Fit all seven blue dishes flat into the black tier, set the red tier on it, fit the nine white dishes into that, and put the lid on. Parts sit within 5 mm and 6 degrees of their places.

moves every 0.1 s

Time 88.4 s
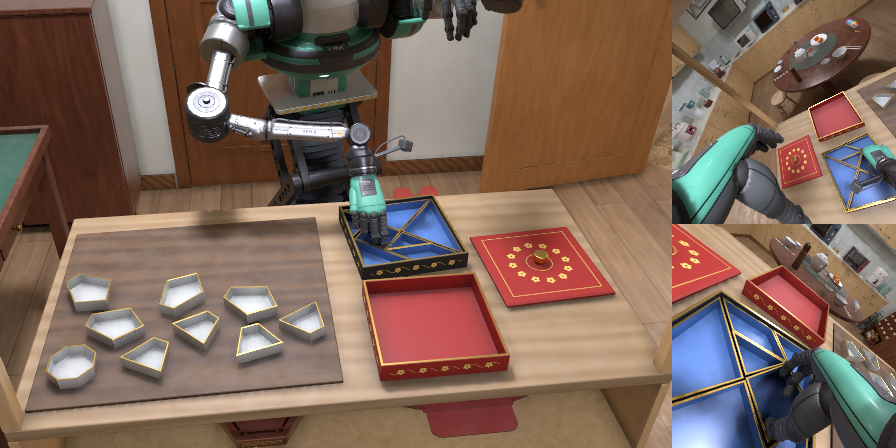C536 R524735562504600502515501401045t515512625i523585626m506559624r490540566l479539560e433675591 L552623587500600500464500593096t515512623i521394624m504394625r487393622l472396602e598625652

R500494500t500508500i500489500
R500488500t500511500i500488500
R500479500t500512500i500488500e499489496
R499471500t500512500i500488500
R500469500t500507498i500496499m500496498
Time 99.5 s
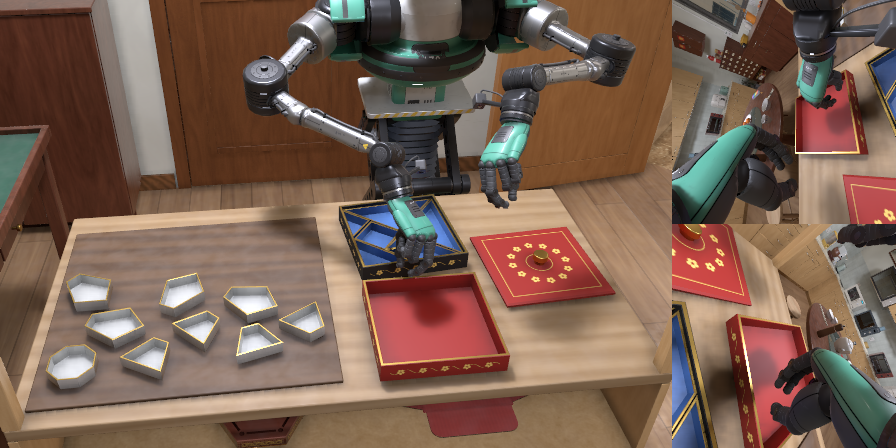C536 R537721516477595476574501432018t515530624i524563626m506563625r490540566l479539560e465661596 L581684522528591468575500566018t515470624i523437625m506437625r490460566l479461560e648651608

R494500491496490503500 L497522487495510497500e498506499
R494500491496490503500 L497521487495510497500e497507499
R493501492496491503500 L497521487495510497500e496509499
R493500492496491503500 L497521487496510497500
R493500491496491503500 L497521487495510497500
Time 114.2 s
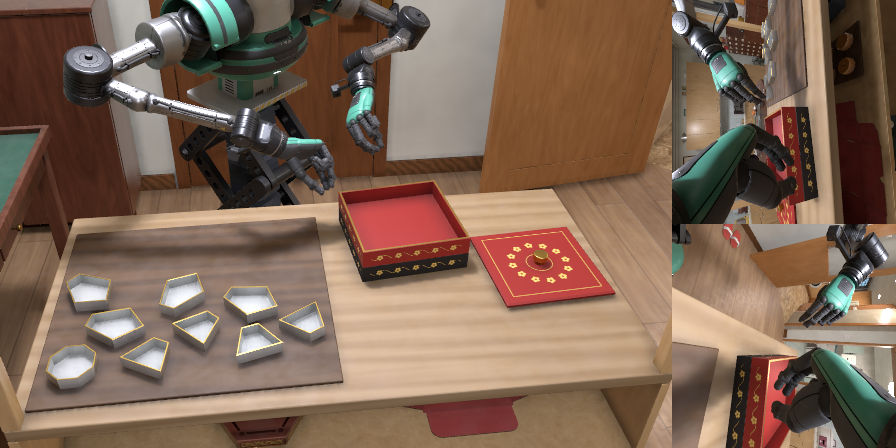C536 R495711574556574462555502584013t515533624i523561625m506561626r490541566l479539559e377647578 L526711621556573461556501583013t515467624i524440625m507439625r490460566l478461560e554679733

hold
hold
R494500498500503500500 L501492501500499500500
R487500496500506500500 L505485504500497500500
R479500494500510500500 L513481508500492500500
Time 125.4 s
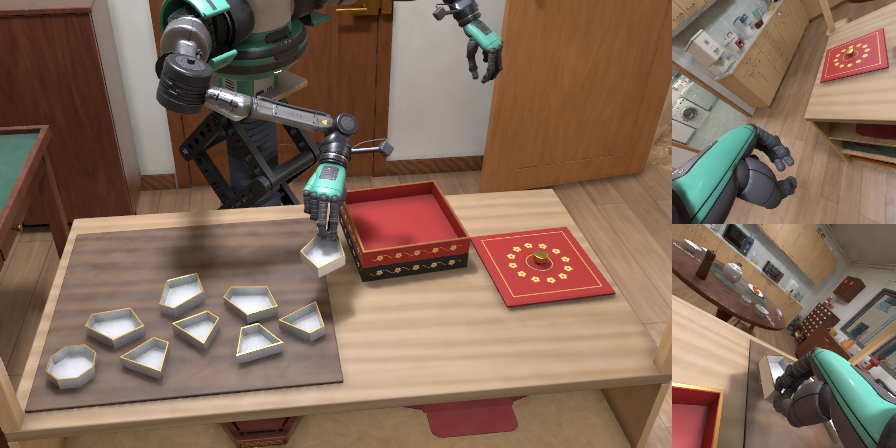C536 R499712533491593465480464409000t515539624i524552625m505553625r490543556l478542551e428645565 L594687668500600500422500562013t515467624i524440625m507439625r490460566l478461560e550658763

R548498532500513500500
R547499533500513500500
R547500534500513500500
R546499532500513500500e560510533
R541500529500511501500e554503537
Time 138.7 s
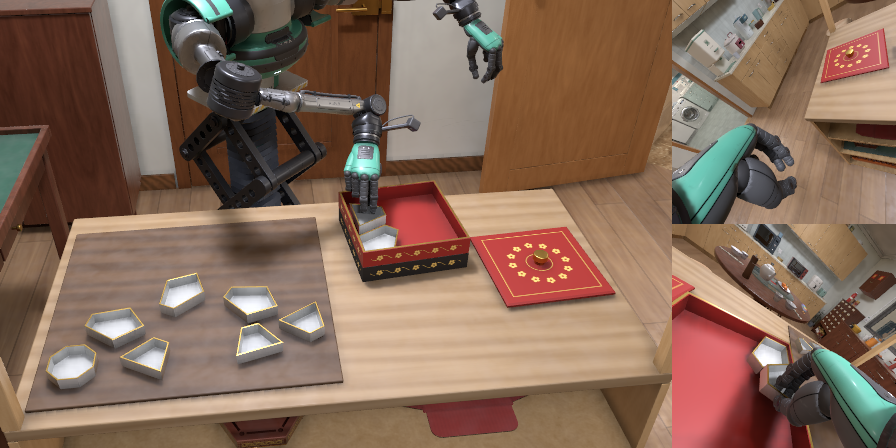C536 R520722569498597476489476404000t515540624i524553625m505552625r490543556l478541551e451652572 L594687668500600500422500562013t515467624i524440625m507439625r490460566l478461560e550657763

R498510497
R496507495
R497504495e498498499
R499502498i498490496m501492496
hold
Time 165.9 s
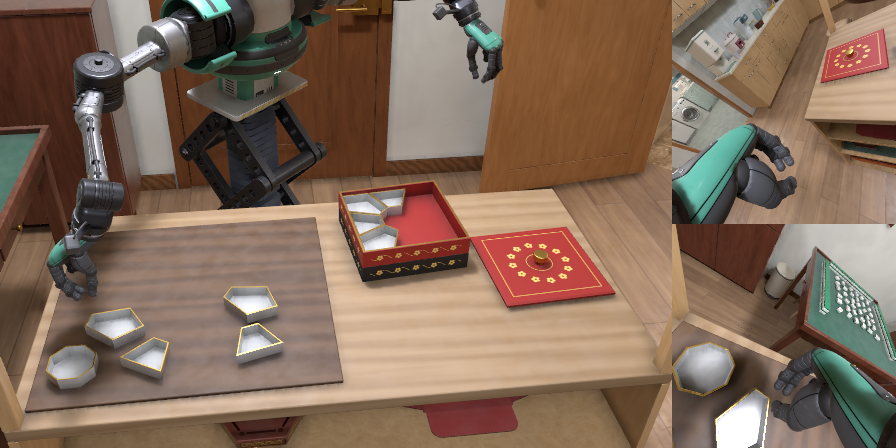C536 R384718494516599499402516512013t515533625i523561625m506560626r490541566l478539560e384649573 L594687668500600500422500562013t515467624i524440625m507439625r490460566l478461560e550657763

R497524498
R500514500
R500506500e502498499
Re501497500
hold
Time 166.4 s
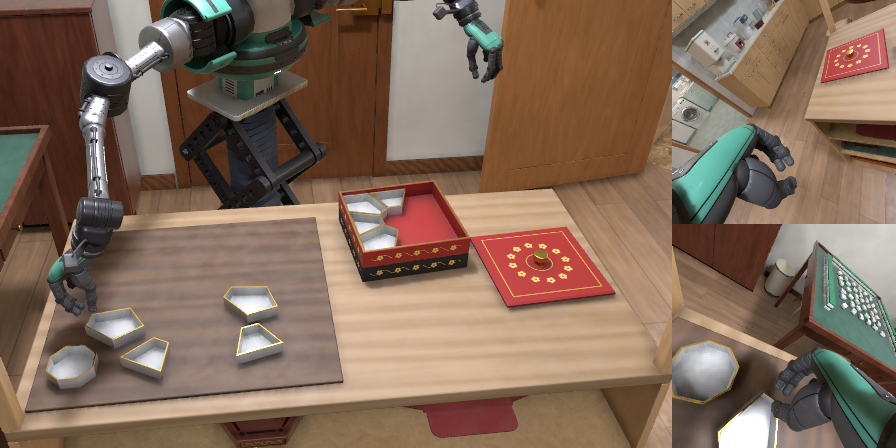C536 R383725493516599499402516513013t515533625i523561625m506560626r490541566l478539560e387649572 L594686668500600500422500562013t515467624i524440625m507439625r490460566l478461560e550657763

hold
hold
R500504500
R500510500
R501517499
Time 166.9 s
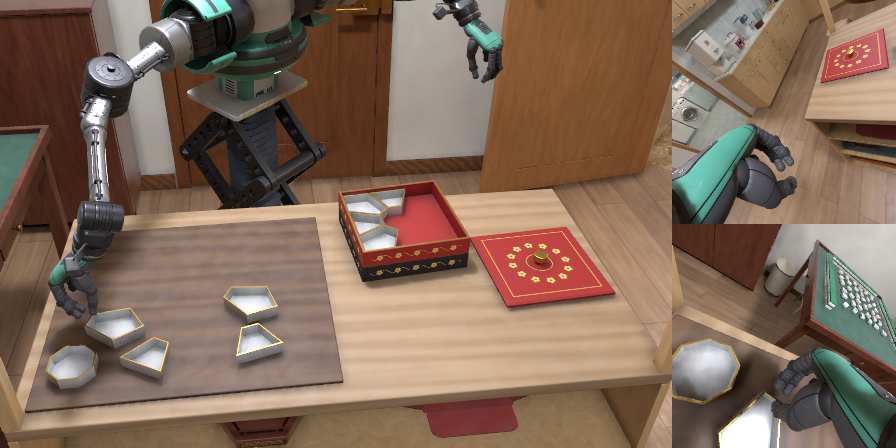C536 R383728493516599499402516513013t515533625i523561625m506560626r490541566l478539560e388650572 L594687668500600500422500562013t515467624i524440625m507439625r490460566l478461560e550657763

R501520499499500500500
R500517500
R500510500
R500504500
hold
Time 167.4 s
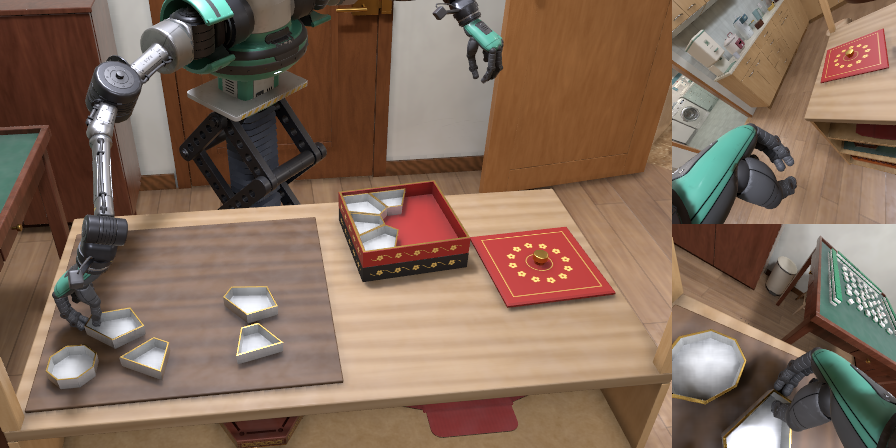C536 R384734493516599498402516513013t515533625i523561625m506560626r490541566l478539560e391652570 L594687668500600500422500562013t515467624i524440625m507439625r490460566l478461560e550657763

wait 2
R500500500
Rt500506500i500495500m500494500
hold
Rt500506500i500494500m500494500
Rt500505500i500494500m500494500
Rt500501499i500497499m500498499
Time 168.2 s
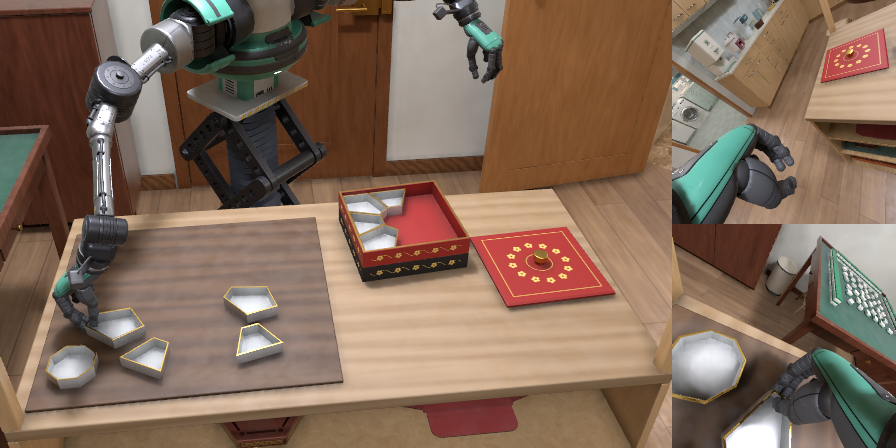C536 R383734493516599498402516513001t515538625i524554626m506554626r490541566l478539560e391652570 L594687668500600500422500562013t515467624i524440625m507439625r490460566l478461560e550657763

Rt501509496i499497498m500496497r500500499l501500499
R500496500t502517493i498495497m499493495r500500497l501500497
R500487500t502521491i498492496m499491495
R500475501t502519492r500500497l501500497
R499465501r500500497
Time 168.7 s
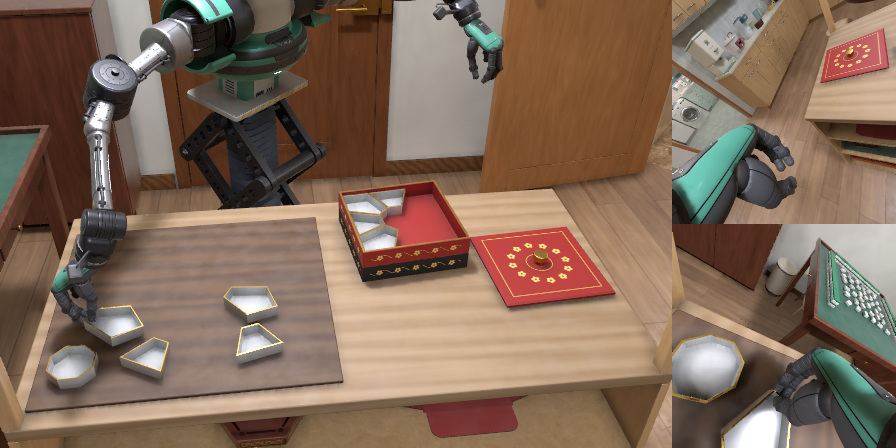C536 R384729493516599498402516513000t515540624i523554625m506553625r490541563l479539556e389651571 L594687668500600500422500562013t515467624i524440625m507439625r490460566l478461560e550657763

R504458503500499500500l501500498
R513456507500497500500r500500497l500500498
R526465513500495500500
R539481519500492500500r500501497l500501498
R549494523501490500500
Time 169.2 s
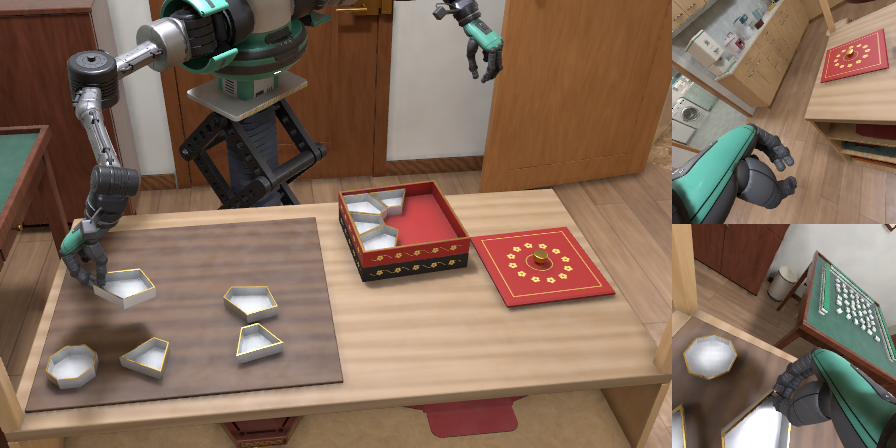C536 R393712498516599499401516506000t515540624i523554625m507553625r490541559l479539553e380648576 L594687668500600500422500562013t515467624i524440625m507439625r490460566l478461560e550657763

R552499524501490500500
R551500525501490499500r500501498l500501499
R551501525500490499500
R551500525500489499500
R551500525501489500500r499501499l500501499
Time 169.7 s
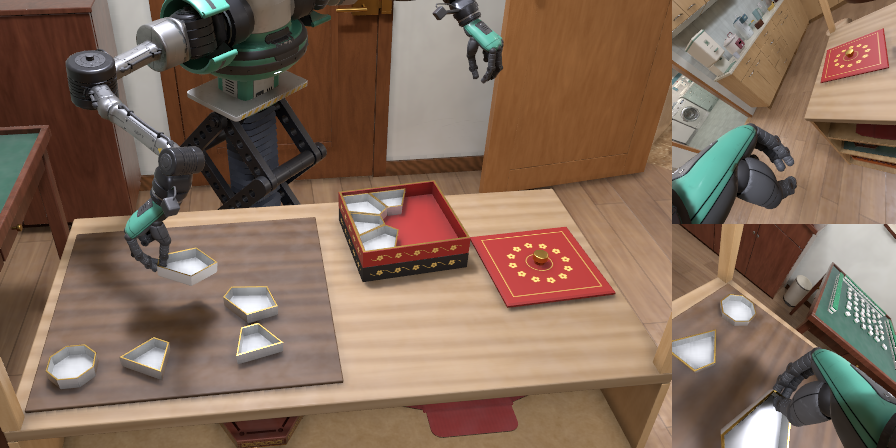C536 R417712509515599501402515490000t515540624i523554625m507553625r490542556l479541552e380648576 L594687668500600500422500562013t515467624i524440625m507439625r490460566l478461560e550657763

R551500525501490500500
R551500525501490499500e517495489
R551499525501490499500e519493489
R550498524500490499500e523492488
R550500524500490500500
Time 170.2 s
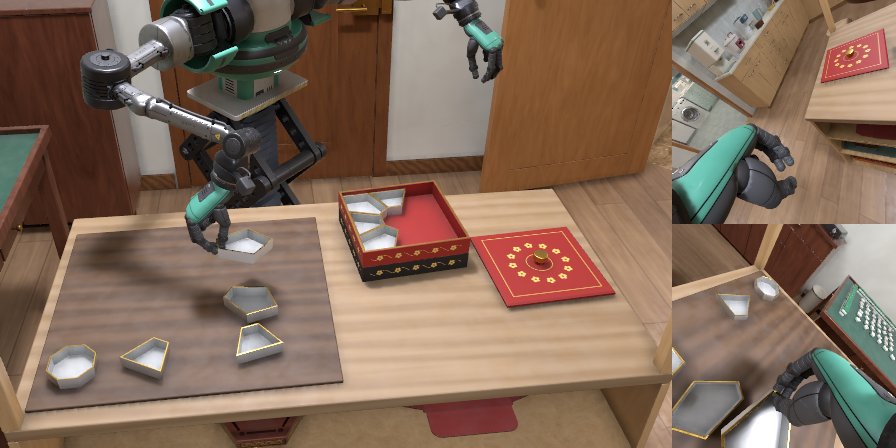C536 R446712524515599505406516471000t515540624i523554625m507553625r490543556l478542551e390645571 L594687668500600500422500562013t515467624i524440625m507439625r490460566l478461560e550657763

R550499524500489500500
R551499525501489499500
R550499524501490499500
R550499524501490499500
R550499524500490500500e538493494
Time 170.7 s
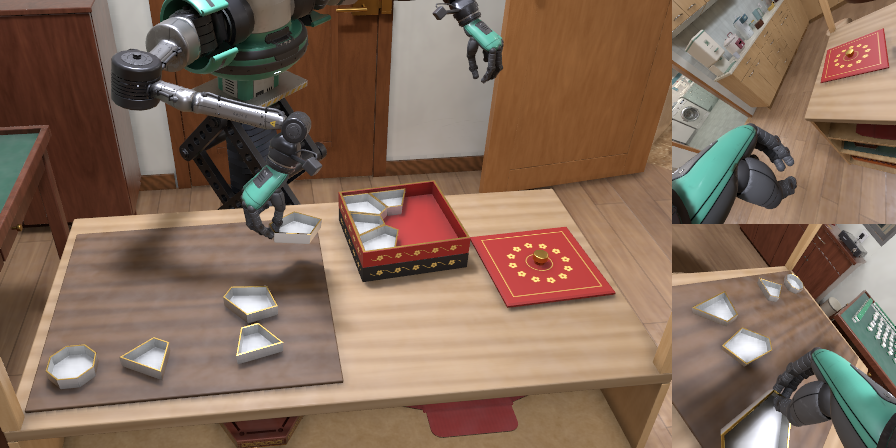C536 R469712535514599507412516455000t515540624i523554625m507553625r490543556l478542551e407643566 L594687668500600500422500562013t515467624i524440625m507439625r490460566l478461560e550657763

R551499524500490500500e540492496
R551499524500490499500
R550500525500489499500
R550498524500489499500
R550499524500490500500
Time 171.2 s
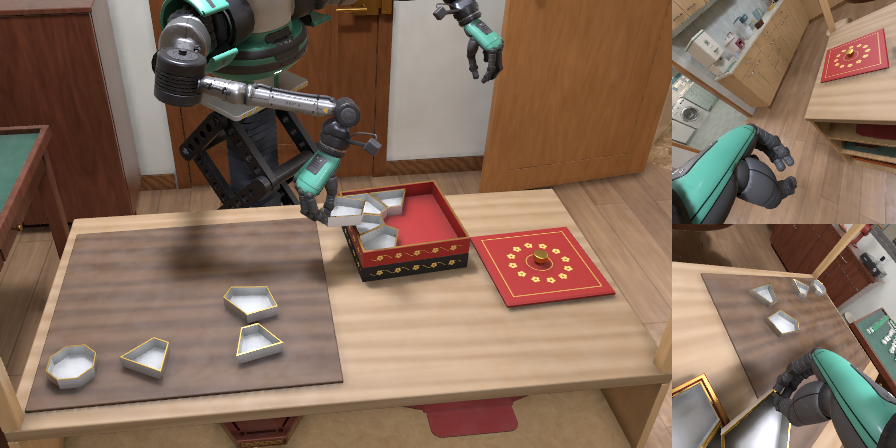C536 R498712549512599510423516438000t515540624i523554625m507553625r490543556l478542551e429642565 L594687668500600500422500562013t515467624i524440625m507439625r490460566l478461560e550657763

R550499524500490500500e545499509
R550499525500490500500e544499512
R550498524500490499500e544499515
R551499524500490499500e544501519
R551499524500489499500e543502522
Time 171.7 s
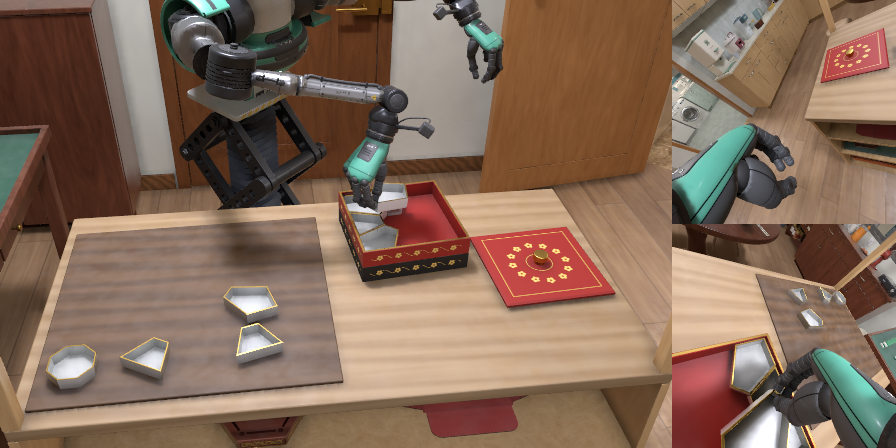C536 R521712561510599512434516427000t515540624i523554625m507553625r490543556l478542551e453642572 L594687668500600500422500562013t515467624i524440625m507439625r490460566l478461560e550657763

R547499523500490499500e539504523
R540501520500491499500e534505522
R531502515500494499500
R519505509500496499500
R509505505
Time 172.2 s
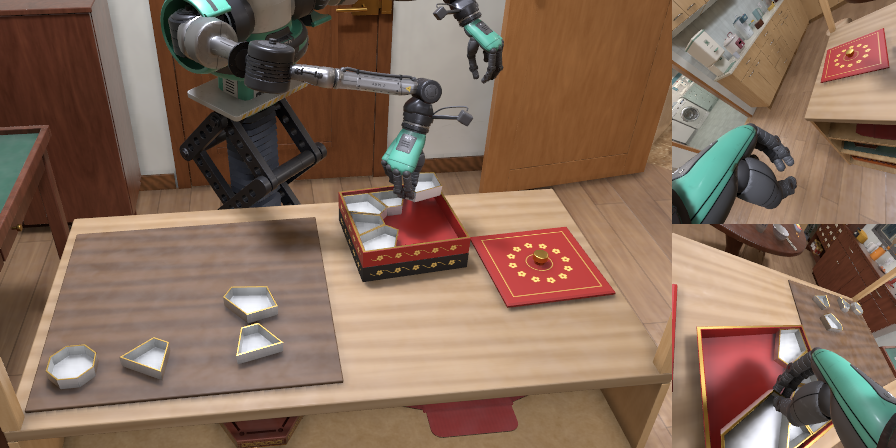C536 R542713571508599514445516418000t515540624i523554625m507553625r490543556l478542551e469644583 L594687668500600500422500562013t515467624i524440625m507439625r490460566l478461560e550657763

R503503501
hold
hold
hold
R499503499503497497500
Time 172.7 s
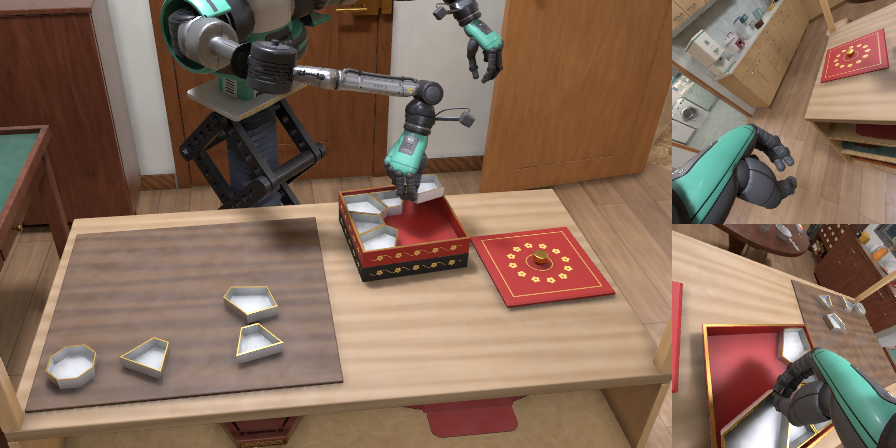C536 R544714572509599514446516417000t515540624i523554625m507553625r490543556l478542551e469645584 L594687668500600500422500562013t515467624i524440625m507439625r490460566l478461560e550657763

R498507498506495495500
R498509498505496495500
R499510499
R500512500
R500513501
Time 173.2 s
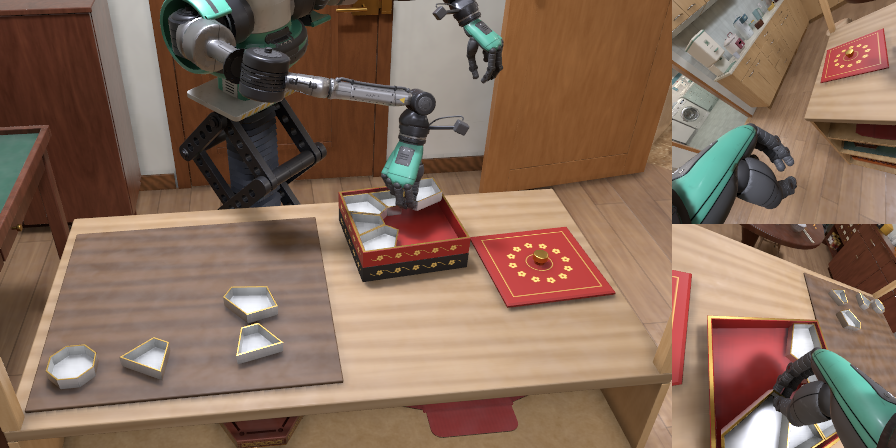C536 R543720571513597520452524416000t515540624i523554625m507553625r490543556l478542551e466647581 L594687668500600500422500562013t515467624i524440625m506439625r490460566l478461560e550657763

R500513501
R500513501
R500511504
R501507508
R501504507
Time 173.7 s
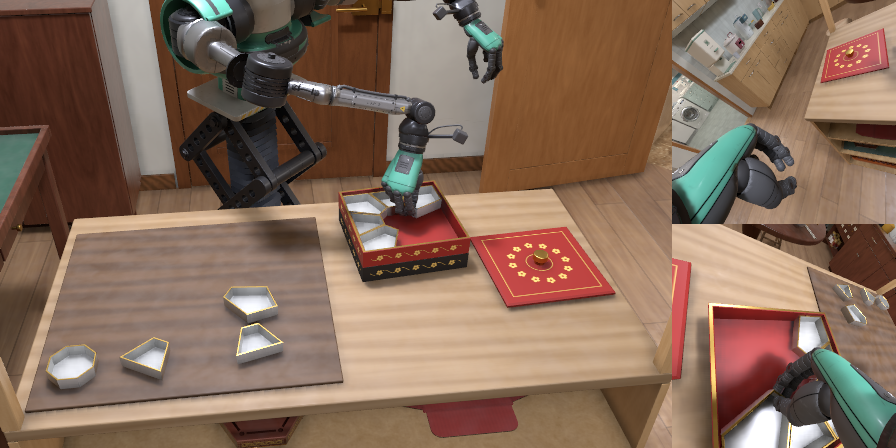C536 R544725573513597520452524416000t515540624i523554625m507553625r490543556l478542551e467650581 L594687668500600500422500562013t515467624i524440625m507439625r490460566l478461560e550657763

R500502504
hold
hold
hold
R500500500t500510497i499496499m499496498
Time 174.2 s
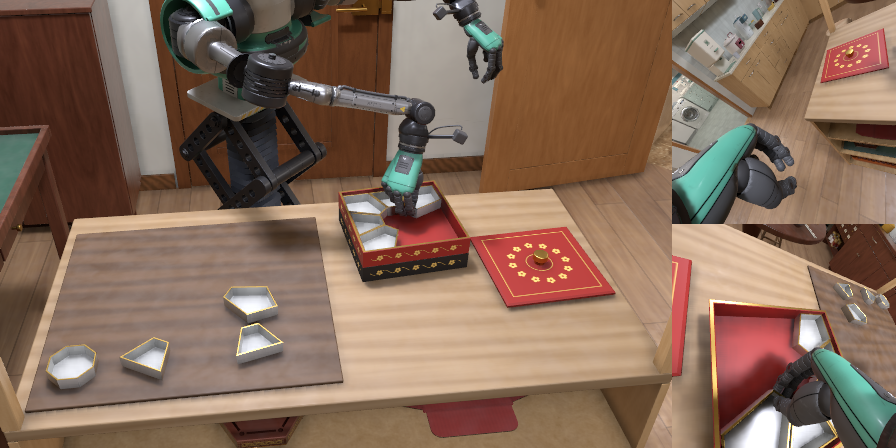C536 R544726574513597520452524416000t515540624i523554625m507553625r490543556l478542551e467651582 L594687668500600500422500562013t515467624i524440625m507439625r490460566l478461560e550657763

Rt501500500i500500501m500499500
Rt500499500i500501500m500501500
Rt500499500i500502500m500502500
Rt500499499i500502499m500502499
Rt500498500i500503500m500503500
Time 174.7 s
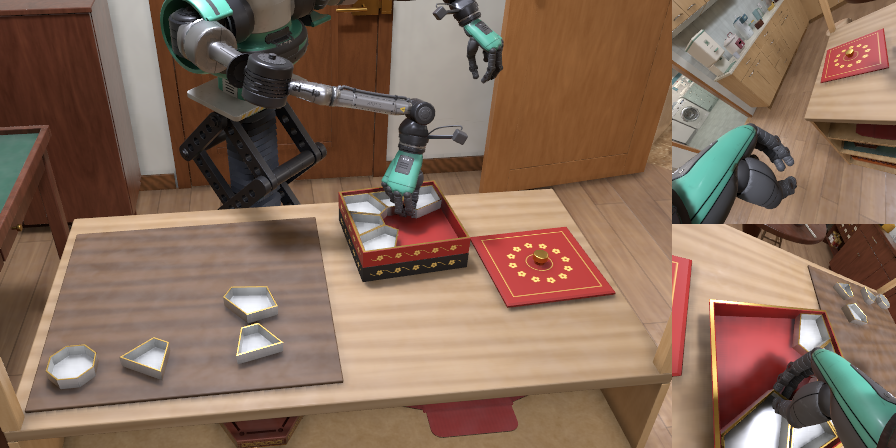C536 R544726574513597520452524416004t515537624i523556625m506556625r490543556l478542551e467651582 L594687668500600500422500562013t515467624i524440625m506439625r490460566l478461560e550657763

Rt500497500i500503500m500503500
Rt500497500m500504500r500499502l500499502
Rt500497500i500502500m500503500r500499504l500499503
Rr501497505l501497504
R500495500r500499506l501499505
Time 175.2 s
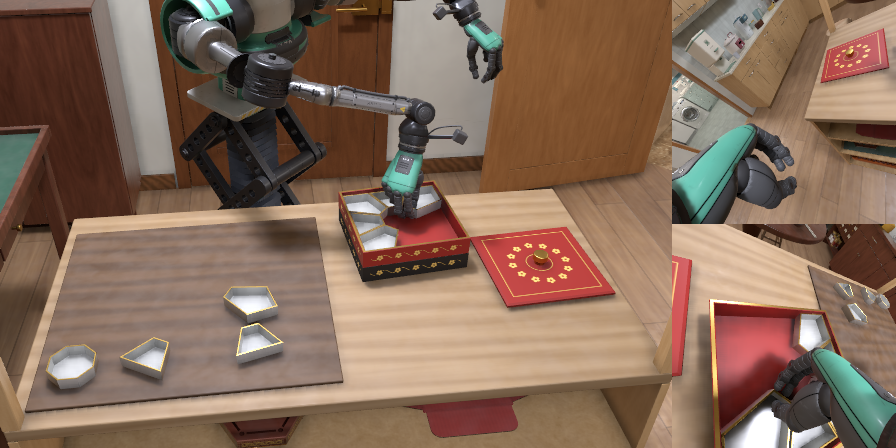C536 R544726574513597520452524416012t515533624i523560625m506560625r490540561l478539555e467651582 L594687668500600500422500562013t515467624i524440625m507439625r490460566l478461560e550657763

R500487500i500501500e499491499
R497478497500499501500r500501503l500500503e497486497
R492470492500498501500r500500502e489483492
R483473484499495501500r500500502l500500502e481484486
R472484472497491502500e469488480
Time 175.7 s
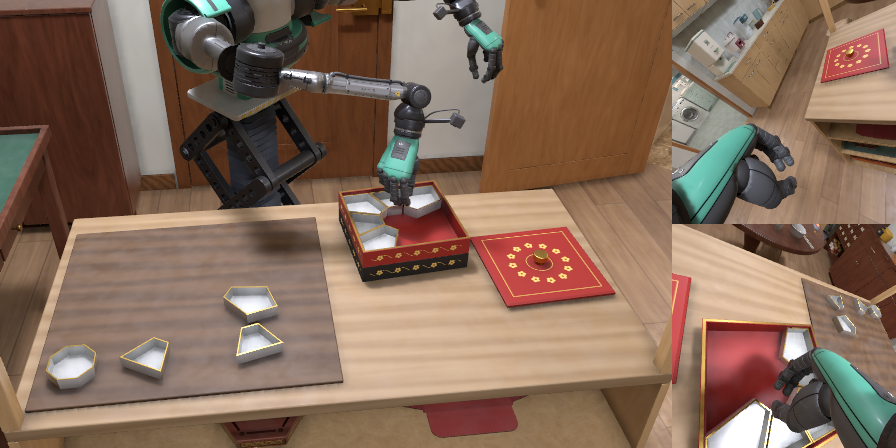C536 R539714569511598519456522413012t515533624i523561625m506560625r490541565l478539559e463644578 L594687668500600500422500562013t515467624i524440625m507439625r490460566l478461560e550657763

R464495464495488502500e464491478
R461500461494488503500e462493480
R462499462494488503500e461493483
R462500462494488503500e459496485
R462500462494488502500e457497487
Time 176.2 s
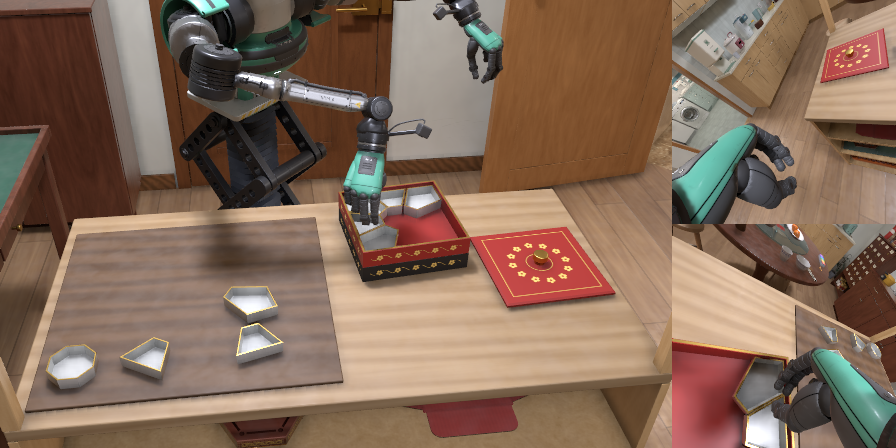C536 R519714549503599511475511404013t515533624i523561625m506560625r490541566l478539560e443641568 L594687668500600500422500562013t515467624i524440625m507439625r490460566l478461560e550657763

R462500462493488501500e458496490
R461500462493488501500
R461500463493488501500
R461500463494488501500
R462499462493488501500
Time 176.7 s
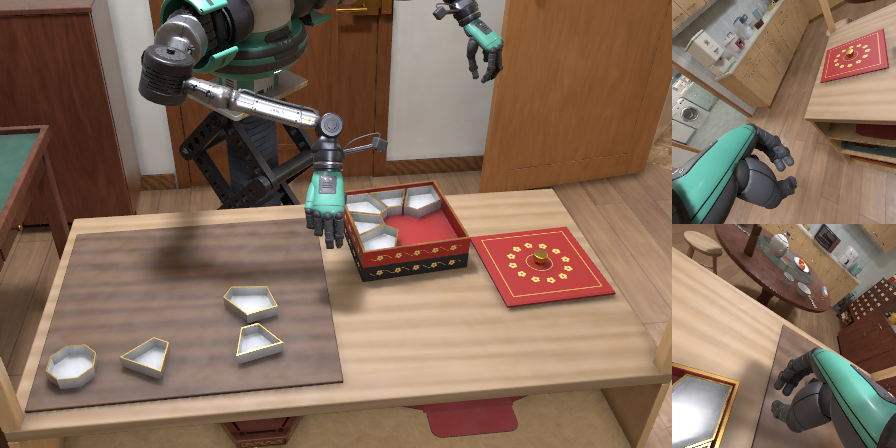C536 R499714529500600500497500400013t515533624i523561625m506560625r490541566l478539560e420641565 L594687668500600500422500562013t515467624i524440625m507439625r490460566l478461560e550657763

R462500462493488500500e457502503
R461500462493488500500
R461499462493488500500
R460500462493489499500
R461500462493489499500
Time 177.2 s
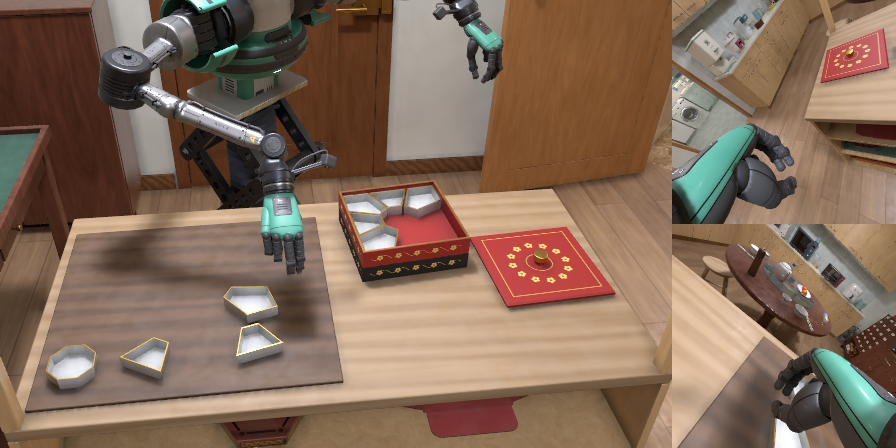C536 R479714508502599488518488402013t515533624i523561625m506560625r490541566l478539560e399643568 L594687668500600500422500562013t515467624i524440625m507439625r490460566l478461560e550657763

R461500462493488499500
R461501462493488498500
R461503462493488498500
R469511470493491498500
R481524483493495498500
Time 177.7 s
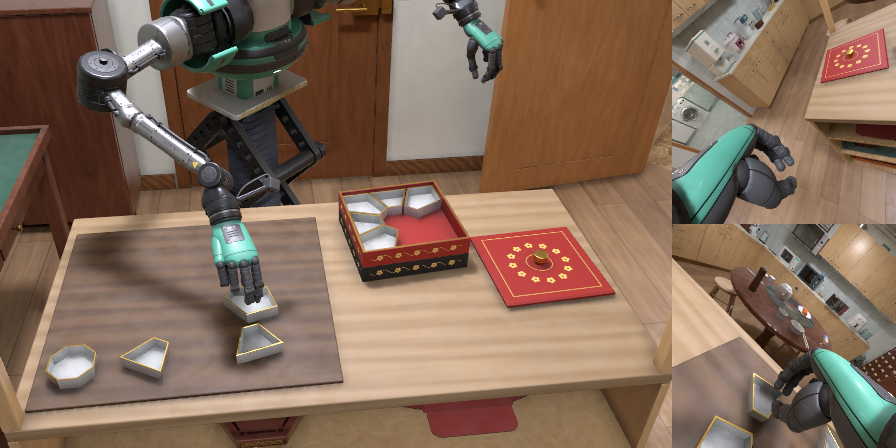C536 R463716491507597479535478409013t515533624i523561625m506560625r490541566l478539560e386647573 L594686668500600500422500562013t515467624i524440625m507439625r490460566l478461560e550657763

R493529494495498498500
R499524499
R501514500
hold
hold
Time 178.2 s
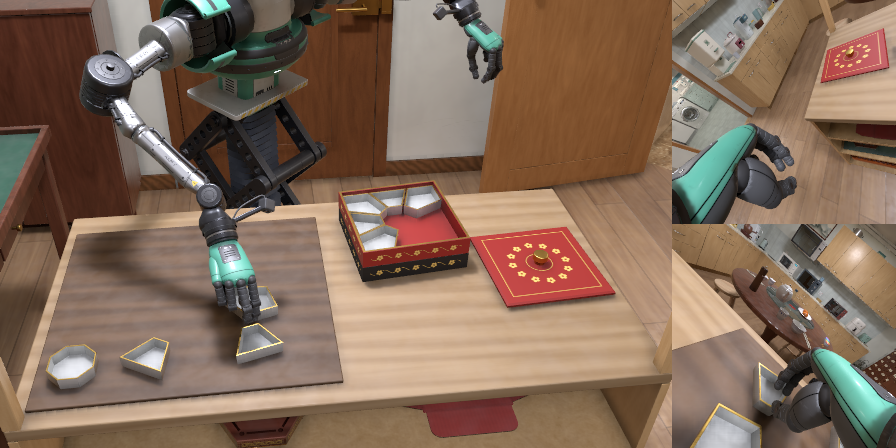C536 R461726489509596475537473411013t515533624i523561625m506560625r490541566l478539560e388649572 L594687668500600500422500562013t515467624i524440625m507439625r490460566l478461560e550657763

hold
hold
hold
R501499500
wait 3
R500504500
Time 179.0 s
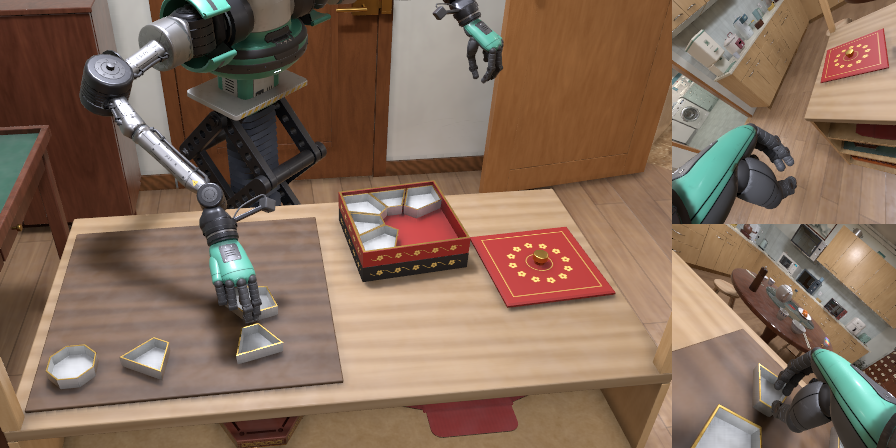C536 R461726489509596475536473411013t515533624i523561625m506560625r490541566l478539560e388649572 L594687668500600500422500562013t515467624i524440625m507439625r490460566l478461560e550657763

R500510499
R500517499
R500520499
R500517500500500499500
R500511500
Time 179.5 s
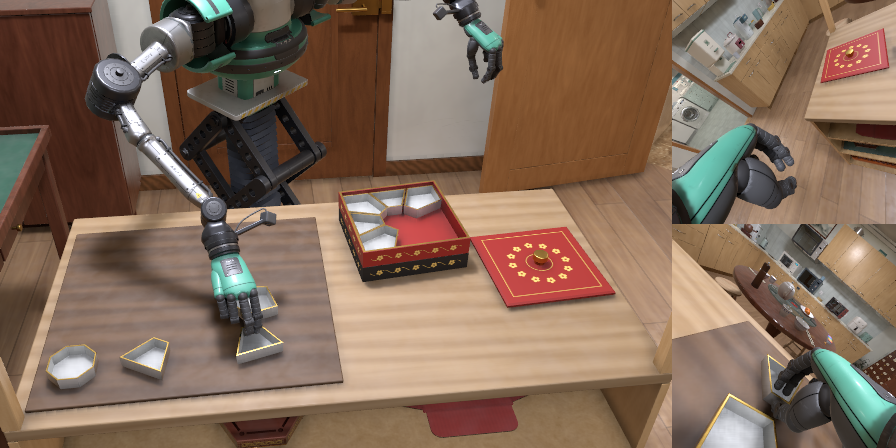C536 R461734489510596475536473411013t515533624i523561625m506560625r490541566l478539560e391651570 L594687668500600500422500562013t515467624i524440625m507439625r490460566l478461560e550657763

R500505500
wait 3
Rt500498500
Rt500503500i500496500m500496500
hold
Ri500496500m500496500
